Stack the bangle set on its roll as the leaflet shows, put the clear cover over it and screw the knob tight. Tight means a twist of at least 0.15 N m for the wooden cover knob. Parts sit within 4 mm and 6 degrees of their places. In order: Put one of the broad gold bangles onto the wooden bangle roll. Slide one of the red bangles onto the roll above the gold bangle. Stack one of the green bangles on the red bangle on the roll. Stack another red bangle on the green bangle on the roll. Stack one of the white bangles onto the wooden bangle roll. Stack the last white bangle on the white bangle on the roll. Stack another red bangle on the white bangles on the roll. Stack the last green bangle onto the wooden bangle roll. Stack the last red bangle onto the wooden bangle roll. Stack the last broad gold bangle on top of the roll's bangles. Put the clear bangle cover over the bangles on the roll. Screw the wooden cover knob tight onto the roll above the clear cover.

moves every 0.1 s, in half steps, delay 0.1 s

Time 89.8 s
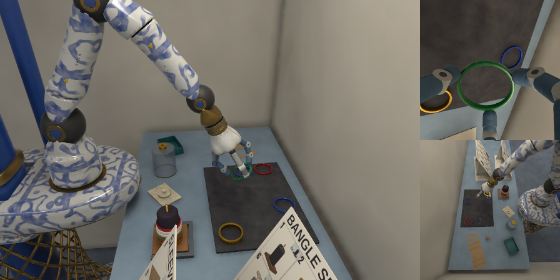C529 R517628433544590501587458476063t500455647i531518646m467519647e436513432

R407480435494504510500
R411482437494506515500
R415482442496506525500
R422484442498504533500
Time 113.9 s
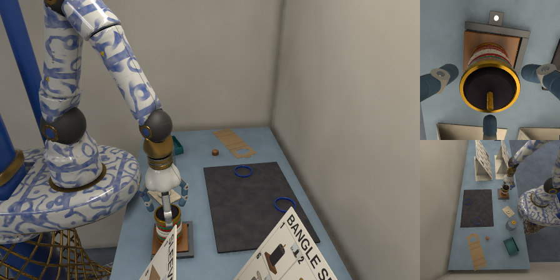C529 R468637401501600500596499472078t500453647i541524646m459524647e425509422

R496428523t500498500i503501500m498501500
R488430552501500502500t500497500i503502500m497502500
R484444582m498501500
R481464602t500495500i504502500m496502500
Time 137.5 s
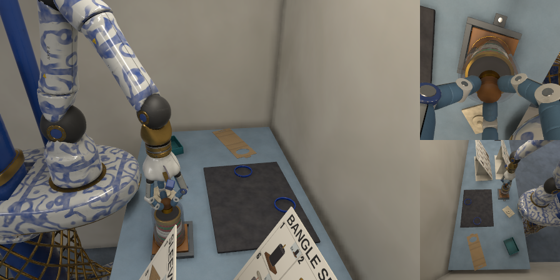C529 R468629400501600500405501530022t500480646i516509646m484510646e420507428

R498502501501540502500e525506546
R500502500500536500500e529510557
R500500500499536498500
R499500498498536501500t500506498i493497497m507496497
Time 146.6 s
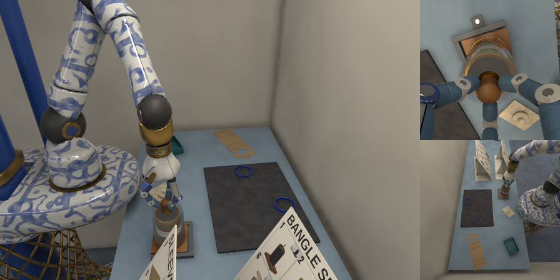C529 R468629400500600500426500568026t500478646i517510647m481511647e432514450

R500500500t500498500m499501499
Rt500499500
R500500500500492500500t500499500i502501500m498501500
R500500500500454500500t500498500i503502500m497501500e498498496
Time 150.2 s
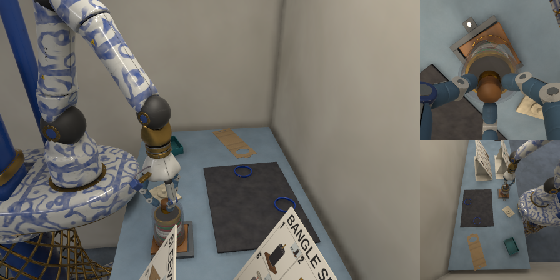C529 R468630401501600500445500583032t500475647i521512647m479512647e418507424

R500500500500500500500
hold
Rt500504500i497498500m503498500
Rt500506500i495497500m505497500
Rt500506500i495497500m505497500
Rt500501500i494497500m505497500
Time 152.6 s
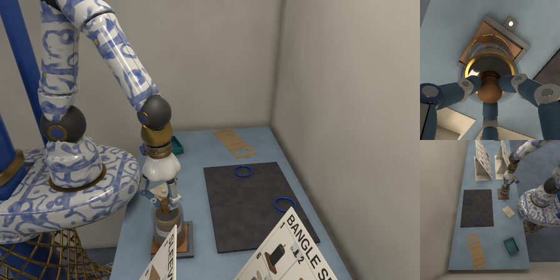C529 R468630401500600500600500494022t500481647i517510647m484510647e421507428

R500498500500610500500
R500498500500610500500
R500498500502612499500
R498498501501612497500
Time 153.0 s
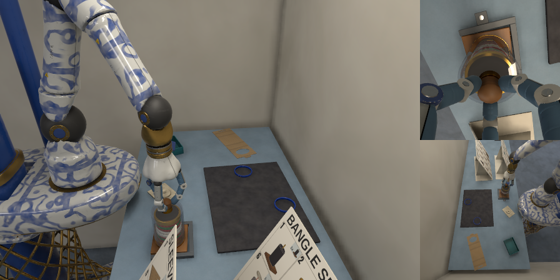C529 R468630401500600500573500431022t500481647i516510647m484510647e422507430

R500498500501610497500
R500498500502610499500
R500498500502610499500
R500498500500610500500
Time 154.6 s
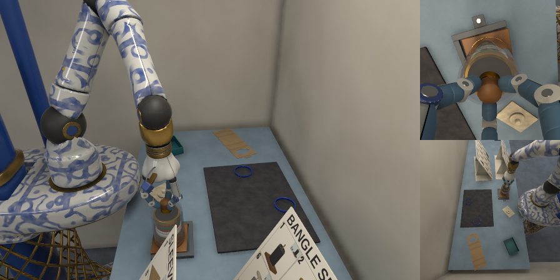C529 R468630401500600500425500566023t500480647i517510647m483509646e434515453

Rt500498500i502501500m499501500
R500500500t500498500i502502500m499501500
Rt500497500i503502500m498501500
hold
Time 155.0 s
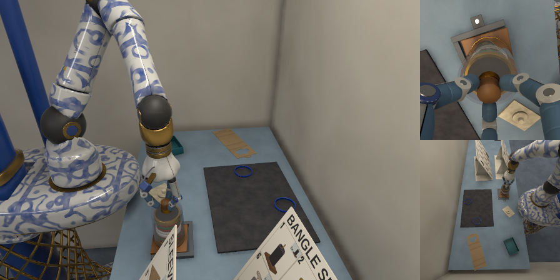C529 R468630401500600500426500568028t500478647i518511647m480510647e434516454

Ri502501500
Rm499501500
R500500500500492500500t500499500i502501500m499502500
R500500500500456500500t500498500m498502500
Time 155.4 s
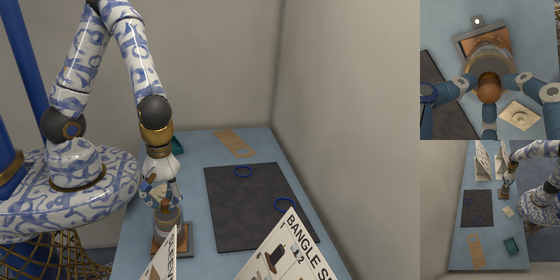C529 R468630401500600500426500567033t500475647i521513647m479511647e435516454

R500500500500414500500
R500500500500394500500
R500498500498388501500
R500498500499388503500
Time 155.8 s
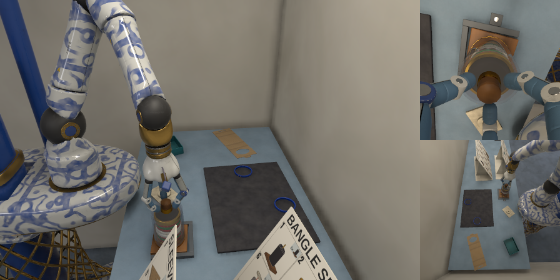C529 R468630401500600500401500513036t500473647i522513647m477513647e430512447

R501500502499388503500
R502500499500390500500
R502500499500390500500
R500498500500392500500
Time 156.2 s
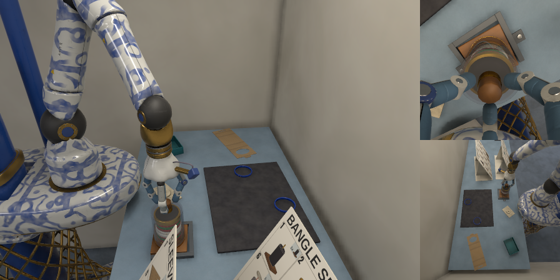C529 R468630401500600500423500436036t500473647i522513647m477513647e426509438

R500498500498390501500
R500500500498390501500
R500500500501390502500t500502499i498499499m502499499
R500500500501388502500i499499500m502499500
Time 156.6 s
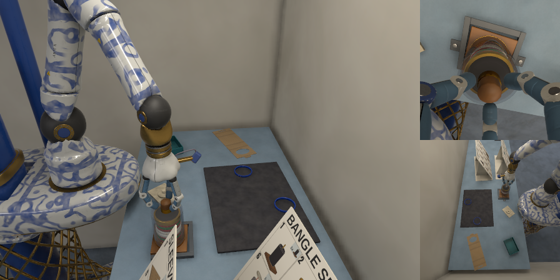C529 R468630401500600500503500400036t500474647i522513647m477513647e422507432

R500500500498388501500i499499500
R501500502498390501500t500501500
R500500500499398503500
R500500500501434502500
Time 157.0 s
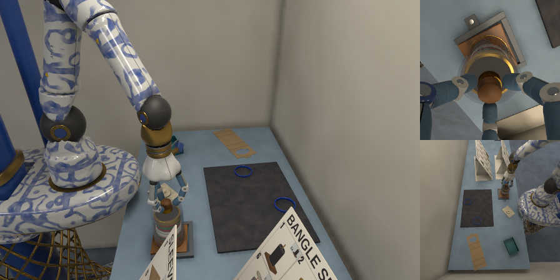C529 R468630401500600500574500432033t500476646i521512647m479512647e421507430

hold
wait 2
Rt500501500i499500500m501500500
hold
Rt500505500i495497500m505497500
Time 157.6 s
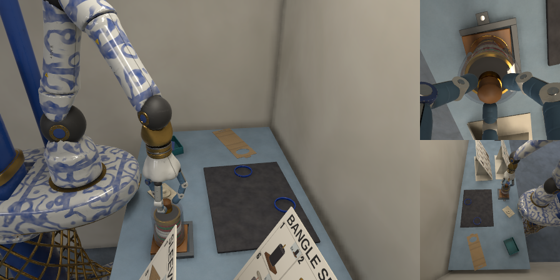C529 R468630401500600500580500441031t500476646i521512647m479512647e421507429

hold
Rt500505500i495497500m505497500
Rt500501500i498499499m502499499
Rt500504498i494497497m506496497
Rt500506497i492495495m509494495
R500500500500522500500i492495496
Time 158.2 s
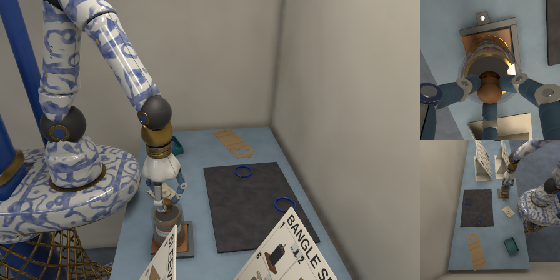C529 R468630401500600500580500440024t500480647i517510647m482510647e421507429

R500498500499562498500m509495496
R500498500499594498500
R500500500502606499500i492497497
R500500500502604499500m507494497e510502518
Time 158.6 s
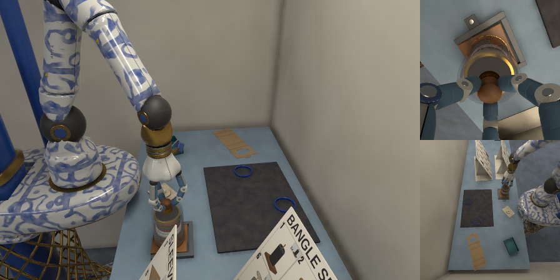C529 R468630401500600500543500410023t500480646i517509646m483511647e422507431

R500498500502604499500
R500498500499604498500
R500500500500606500500
R500500500502606499500
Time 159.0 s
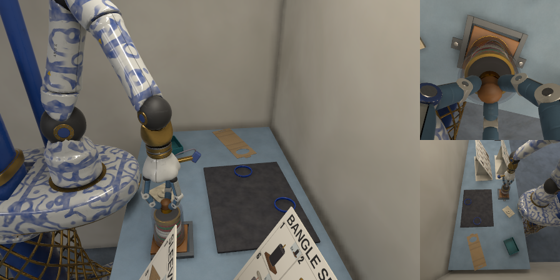C529 R468630401500600500469500405023t500480646i517509647m483510647e424508435

R500500500501604497500
R500500500499582498500
R500498500500542500500i491499497m506492496
hold
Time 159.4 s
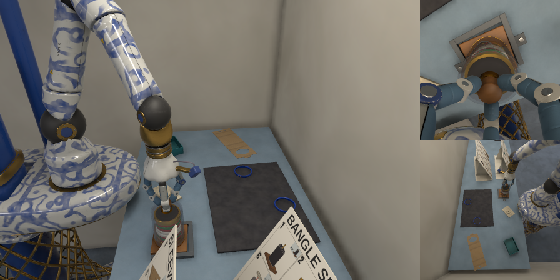C529 R468630401501600500420501440023t500480646i518508647m484511647e425509437

R500500500
hold
Rt500511495i483496492m512487492
Rt500519491i474491485m521481485
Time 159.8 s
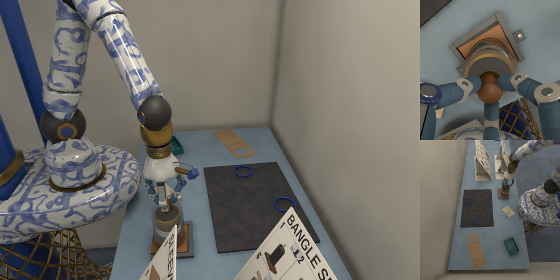C529 R468630401500600500417500445022t500480646i517508647m484511647e426509438

R500500500500510500500t500522488i470488480m525479480
R500498500500530500500
R498498501500544500500i471489481
R500498500500548500500
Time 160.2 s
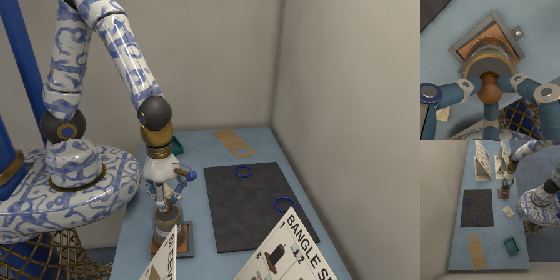C529 R468630401500600500408500460020t500482646i516508646m485510646e426509439

R500498500500538500500i470489481m525479481
hold
R500498500500506500500
hold
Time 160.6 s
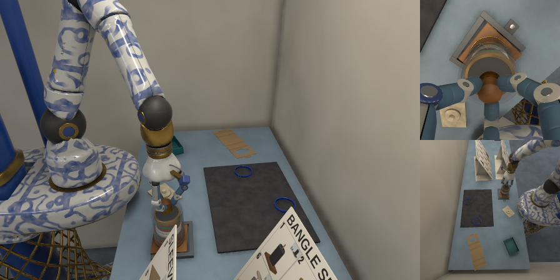C529 R468630401500600500403500476022t500481646i517507646m485512646e427510441

Ri470490481m524477480
Rt500511495i484494492m513489492
Rt500499500i499500500m501500500
Ri501501500m499500500
Rt500499500m499500500
Rt500499500i501501500m498500500
Rt500498500i501501500m498500500
Rt500494500i505504500m494502500
Ri504504500m495501500
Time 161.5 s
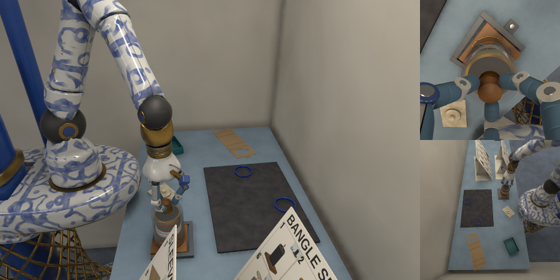C529 R468630401500600500403500476028t500478646i520509647m482513647e427510441

Rt500497500m496501500
Ri501502500m498500500
R500492500
R500480500
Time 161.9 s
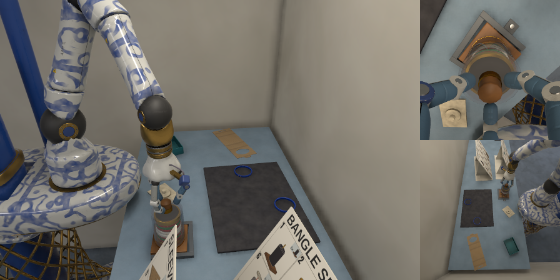C529 R468629401500600500403500476037t500473646i523513647m477514647e427509441

R500460500t500497500i502502500m497501500
R501436502499500498500
R500428500t500495500i504503500m495502500e419480469
R497440499t500496500i504502500m496502500e446490493
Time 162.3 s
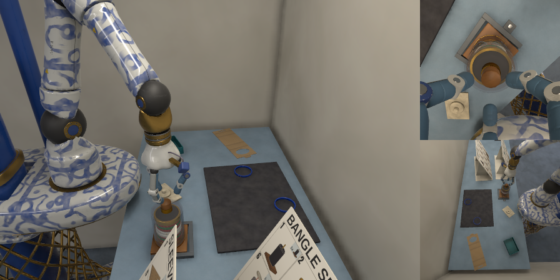C529 R468618401501600500403501476043t500470646i526515647m474515647e414506436

R498450501500500500500
R498450501499500498500
R498450501498500496500
R498452501497500495500
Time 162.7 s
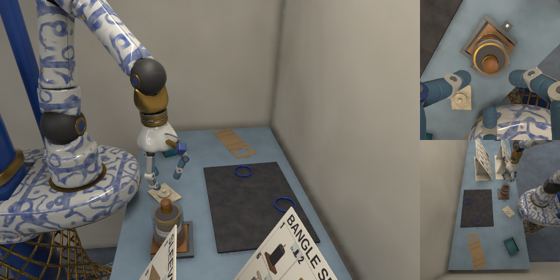C529 R468608401503600499403503476049t500467646i528516647m471516647e410506446

R500462500
R500480500
hold
R500500500500500500500
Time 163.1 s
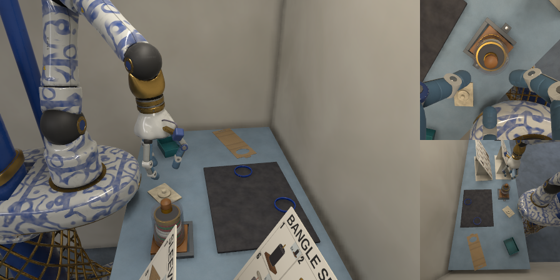C529 R468602401505600498403504476049t500467646i528516647m471516647e409508451

hold
hold
hold
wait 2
Re497498495
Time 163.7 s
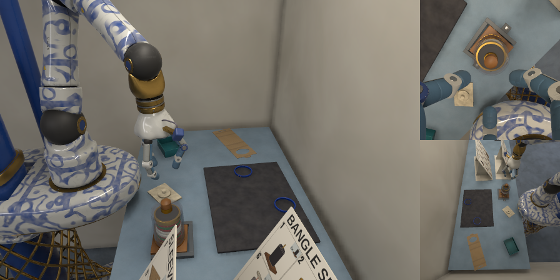C529 R468602401505600498403504476049t500467646i529516647m471516647e409508452

hold
hold
hold
hold
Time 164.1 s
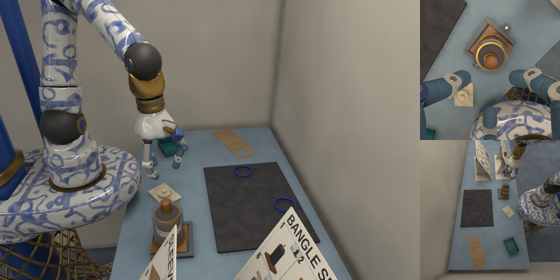C529 R468602401505600498403504476049t500467646i529516647m471516647e409507451

hold
hold
hold
hold
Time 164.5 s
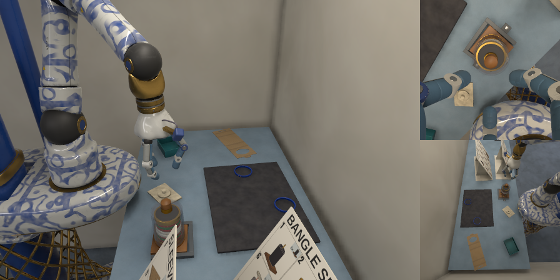C529 R468602401505600498403504476049t500467646i529516647m471516647e409507451

hold
hold
hold
hold
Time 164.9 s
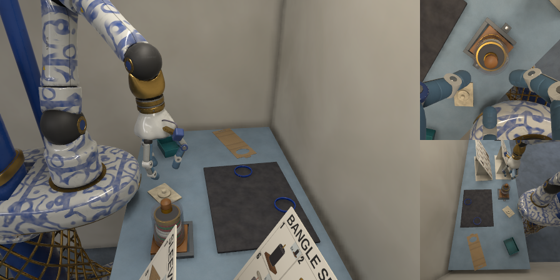C529 R468602401505600498403504476049t500467646i529516647m471516647e409507451

done
